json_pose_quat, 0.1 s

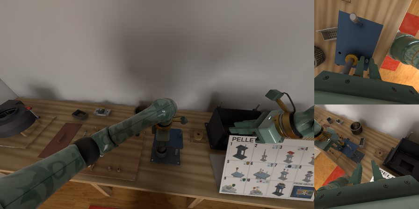R 413 -245 349, 46 45 -76, 70 -71 0, 27. L 418 17 198, 0 0 -100, -100 -5 0, 15. Base. Camera 123 9 699, 73 8 -67, 11 -99 0
{"right": {"position": [0.413, -0.245, 0.349], "rotation": [0.131, -0.869, -0.354, -0.320], "gripper": 0.027}, "left": {"position": [0.418, 0.017, 0.198], "rotation": [0.001, -0.724, 0.690, 0.001], "gripper": 0.015}, "base": [0.000, 0.000, 0.000]}

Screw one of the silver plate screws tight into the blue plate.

{"left": {"position": [0.418, 0.018, 0.199], "rotation": [0.000, -0.870, 0.494, 0.001]}}
